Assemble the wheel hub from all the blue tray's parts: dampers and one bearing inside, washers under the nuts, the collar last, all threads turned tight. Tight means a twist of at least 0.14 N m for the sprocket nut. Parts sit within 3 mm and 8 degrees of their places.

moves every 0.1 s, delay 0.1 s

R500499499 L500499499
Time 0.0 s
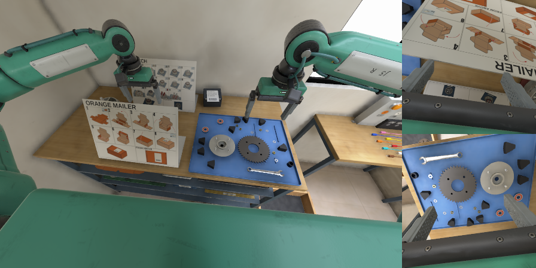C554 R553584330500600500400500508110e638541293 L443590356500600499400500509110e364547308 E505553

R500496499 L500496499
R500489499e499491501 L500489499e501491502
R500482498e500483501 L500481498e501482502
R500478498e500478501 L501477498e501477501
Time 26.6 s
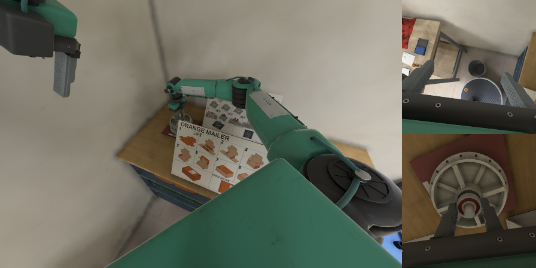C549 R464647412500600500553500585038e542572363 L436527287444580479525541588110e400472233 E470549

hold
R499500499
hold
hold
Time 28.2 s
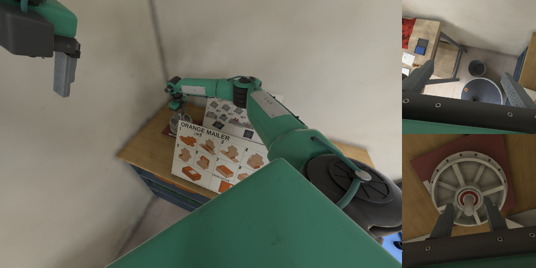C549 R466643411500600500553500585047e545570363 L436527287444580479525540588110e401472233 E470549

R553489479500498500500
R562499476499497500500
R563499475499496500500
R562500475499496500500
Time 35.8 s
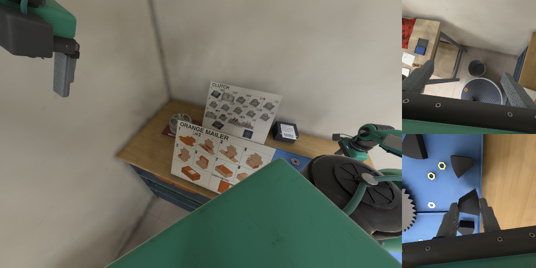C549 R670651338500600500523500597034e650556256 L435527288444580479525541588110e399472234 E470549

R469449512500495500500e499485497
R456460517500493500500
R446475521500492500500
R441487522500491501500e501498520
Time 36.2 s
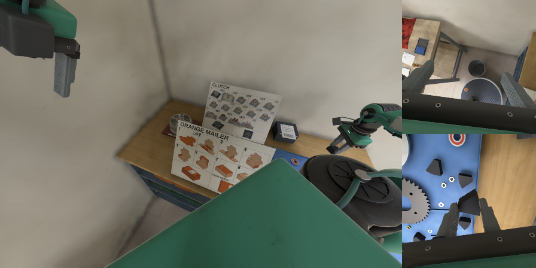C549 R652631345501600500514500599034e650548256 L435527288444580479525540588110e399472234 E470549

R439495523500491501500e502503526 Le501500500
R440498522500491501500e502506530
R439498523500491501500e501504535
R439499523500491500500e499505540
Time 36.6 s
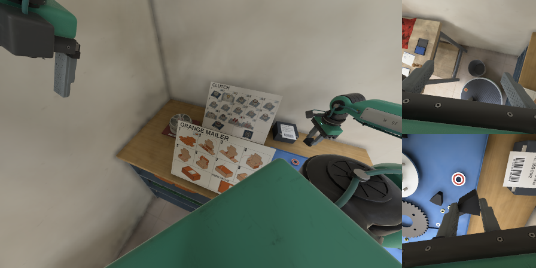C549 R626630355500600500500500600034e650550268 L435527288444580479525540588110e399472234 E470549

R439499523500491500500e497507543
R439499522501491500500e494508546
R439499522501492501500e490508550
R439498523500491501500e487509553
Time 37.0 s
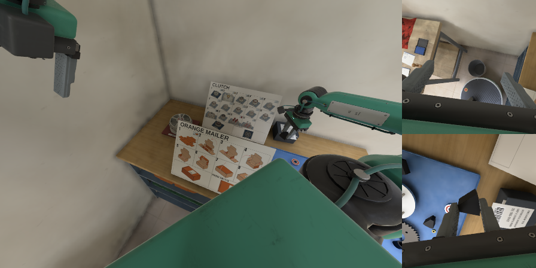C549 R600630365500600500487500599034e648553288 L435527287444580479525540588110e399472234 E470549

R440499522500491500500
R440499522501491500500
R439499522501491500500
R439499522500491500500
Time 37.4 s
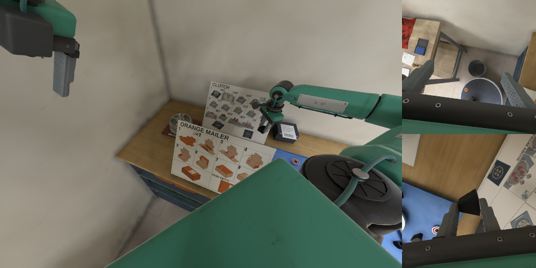C549 R577629374500600500475500597034e642555305 L435526287444580479525541588110e399472233 E470549

R440498523500491500500
R440498523500491501500
R440499522501492501500e461506548
R439499522501491500500e455506547
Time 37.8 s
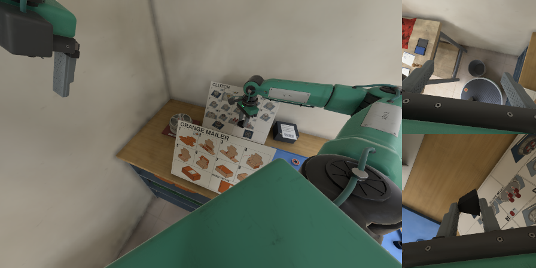C549 R552629384500600499463501593034e629560327 L435527287444580479525540588110e399472233 E470549

R439497522501491500500e453507543
R440499521500491500500e450506540
R440499523501491500500e448505536
R440498523501491500500
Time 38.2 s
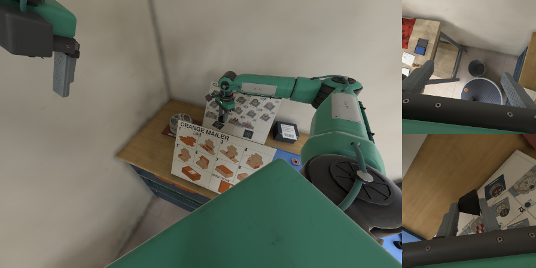C549 R526629394500600499451501587034e609562346 L435526287444580479525541588110e400472233 E470549

R439498522501491501500
R439499522501491501500
R440499522501491500500
R439498522500491500500
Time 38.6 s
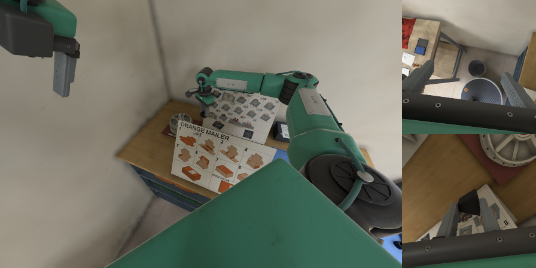C549 R500629404500600500440500580034e585565358 L435526287444580479525540588110e400472233 E470549

R439498523501492500500
R440499523501492500500
R440499523501493500500
R442503522501495501500
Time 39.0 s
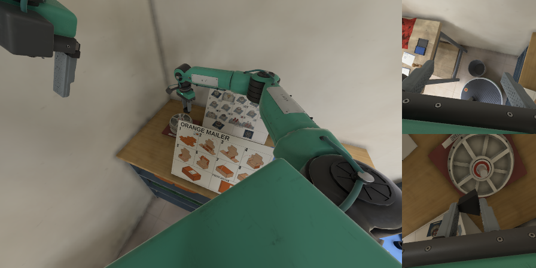C549 R474630413500600499430501572034e557566364 L436526287444580479525541588110e400472233 E470549

R455517517
R471531511501499500500
R487531505
R498522501
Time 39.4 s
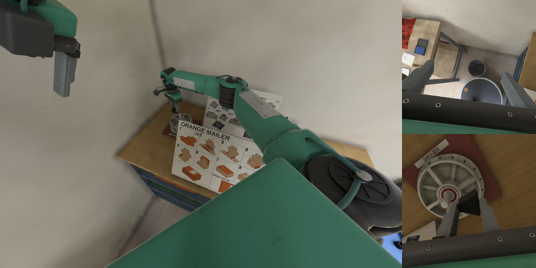C549 R457639420500600499428501569034e530570361 L436527287444580479525540588110e401472233 E470549

R503510500
hold
R501499499
hold
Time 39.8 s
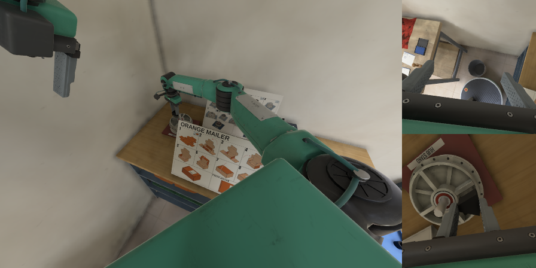C549 R456643421500600499428500569034e526573360 L436526287444580479525540588110e400472233 E470549

hold
hold
R501498497
R501498496
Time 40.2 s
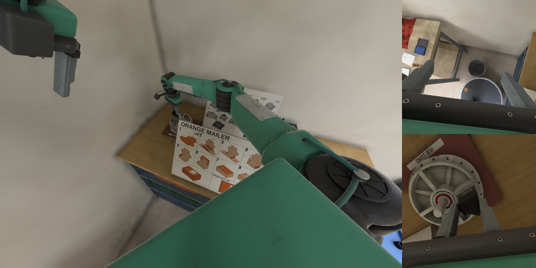C549 R457643420500600499428500569034e527573360 L436527287444580479525540588110e401472233 E470549

hold
hold
hold
R501503498
R501507498
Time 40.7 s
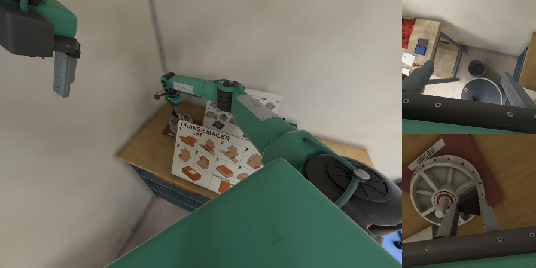C549 R457643420500600499428500569034e527573360 L436526287444580479525540588110e401472233 E470549

R501510497
R500510497
R500510497501499500500
R500509497
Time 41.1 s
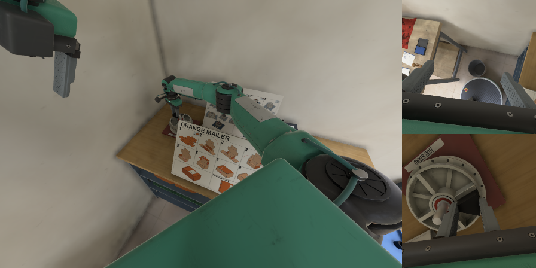C549 R457648420500600500428500569034e527576359 L436526287444580479525540588110e401472233 E470549

R500505498
hold
hold
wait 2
R500498498500500500510
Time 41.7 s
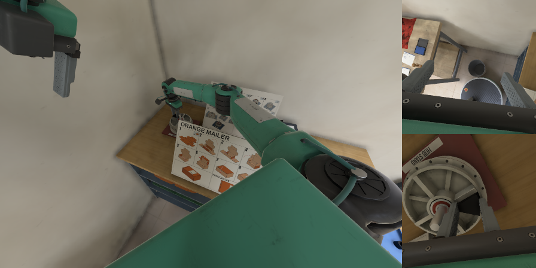C549 R456650420500600500428500569034e526577359 L436526287444580479525540588110e400472233 E470549

R500498498500500500508
hold
hold
hold
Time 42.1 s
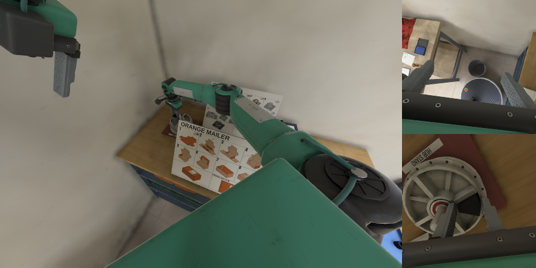C549 R456650419500600500428500569042e526577359 L436527287444580479525540588110e401472233 E470549

hold
R501497498
R501491498
R502481498
R508468495500501500500
R519461491500502500500
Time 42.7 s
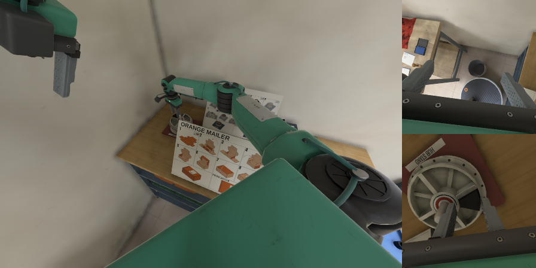C549 R458643419500600500428500569042e531573361 L436527287444580479525540588110e401472233 E470549

R538472484500504500500
R559482474499506500500
R567494470499509500500
R565499472499512500500e567496495
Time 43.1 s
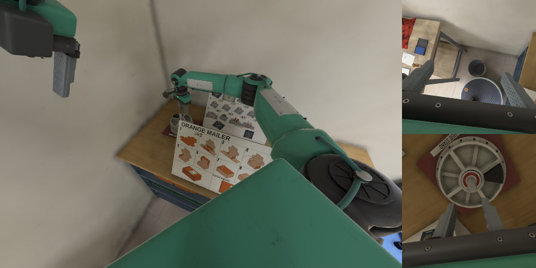C549 R475635412500600501433499574042e551569363 L436526286444580479525540588110e401472232 E470549

R562502474498513500500e564496490
R561501474498514500500e562495486
R562500473499515499500e561497481
R563499472500515500500e560498476
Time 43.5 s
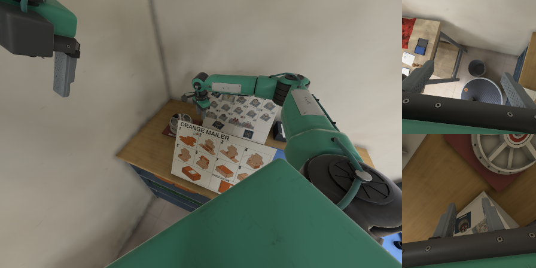C549 R505635400500600500451500587042e587566357 L435526287444580479525541588110e400472233 E470549

R564499471499514500500e558496472
R565499472499514500500e555493469
R563499474499514500500
R561499474500515500500
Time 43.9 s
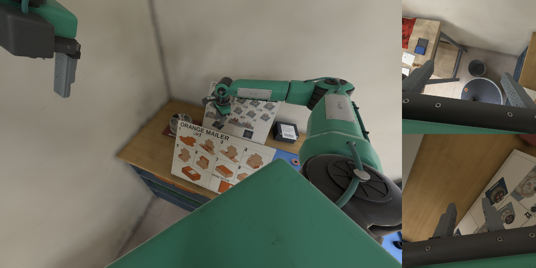C549 R532635389499600500470499595042e612564343 L435526287444580479525541588110e400472233 E470549

R561499473500515499500
R562499473499514499500
R563499473499514500500
R563499473500514500500
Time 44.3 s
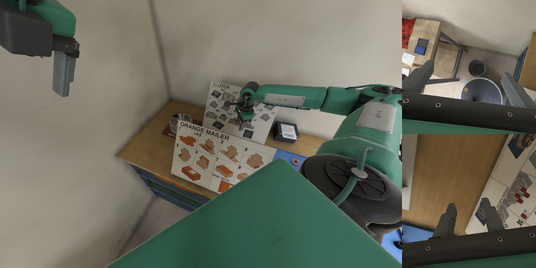C549 R555635380500600500489500599042e627561329 L435526287444580479525541588110e400472233 E470549

R562499473500514500500
R561499473500514500500
R561499474499514499500e523489449
R562499473499514499500
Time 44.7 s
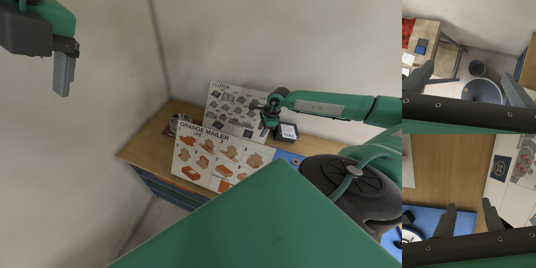C549 R582635369499600501510500600042e642555306 L435526287444580479525541588110e399472233 E470549

R562499473500514500500
R562499473500514500500
R562498474500514500500e508490452
R562498474500514499500e505492455
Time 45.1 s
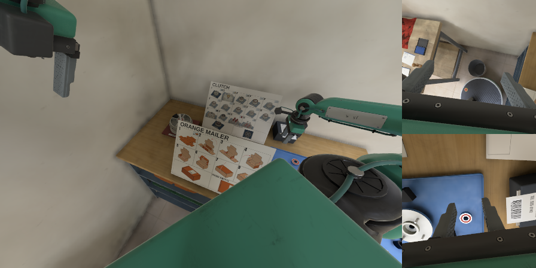C549 R609636359499600500530500595042e649549283 L435527287444580479525540588110e399472234 E470549

R563499473500515499500e502491459
R562499473500515500500e500492464
R562498474500514500500e499495467
R562499474500514499500e499499471
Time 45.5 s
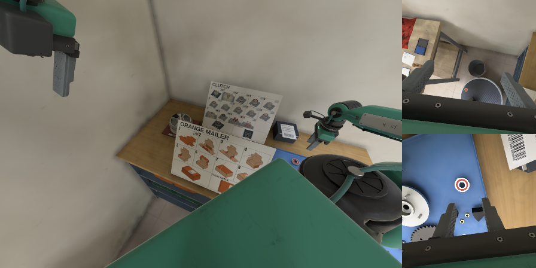C549 R636635348499600500550500586042e650546264 L435526288444580479525541588110e399472234 E470549

R562499474500514499500e498499474
R563499473500514500500e498500479
R562500473500514500500e498502483
R561502474500514499500e499505489
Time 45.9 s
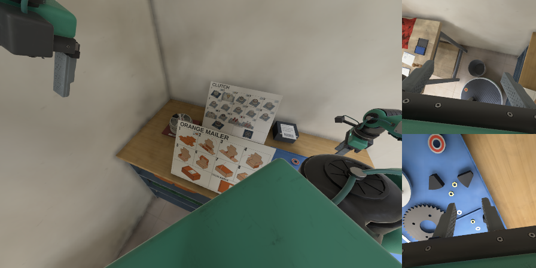C549 R666636336499600500569501572042e649546251 L435527288444580479525540588110e399472234 E470549

R558513475500512499500e501513497
R551525478500510499500
R538539483500507499500
R522546490500504499500
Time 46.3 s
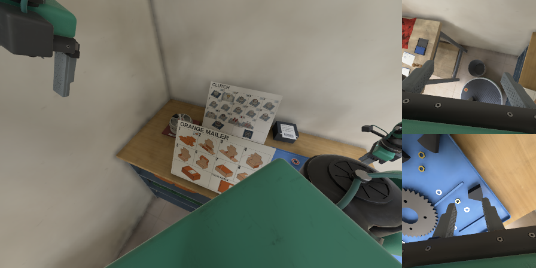C549 R687644328500600500579500561042e649550250 L435527288444580479525540588110e399472234 E470549

R510539496e502523512 Le500500501
R502524498
R499510498
R499502498
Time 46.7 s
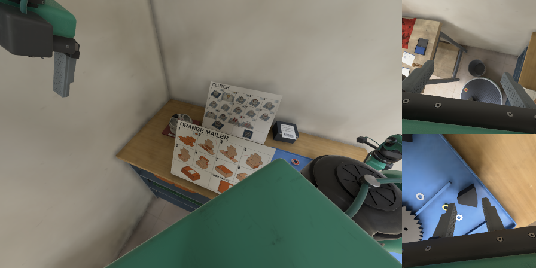C549 R691659326500600500580500560042e650559254 L435527288444580479525541588110e398472234 E470549

hold
hold
hold
hold
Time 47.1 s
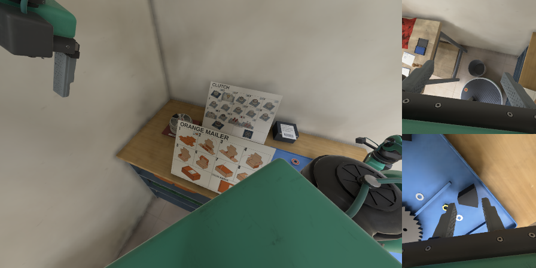C549 R691659326500600500580500560042e650559255 L435527288444580479525540588110e399472234 E470549

R499498500
R498498501
hold
hold
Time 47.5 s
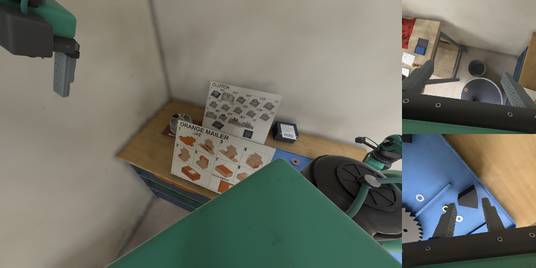C549 R690659327500600500580500560042e650559255 L435527288444580479525540588110e399472234 E470549

hold
R500502498500500500505
R499506498
R499509498
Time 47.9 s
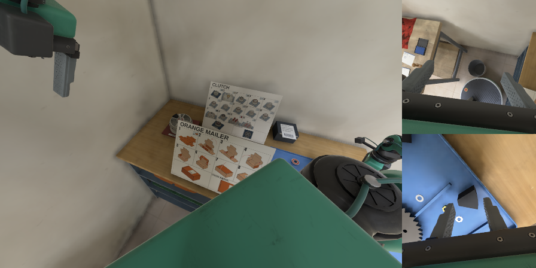C549 R690660327500600500580500560047e650559256 L435527288444580479525540588110e399472234 E470549

R499511498
R499509498
R499506498
R500502498
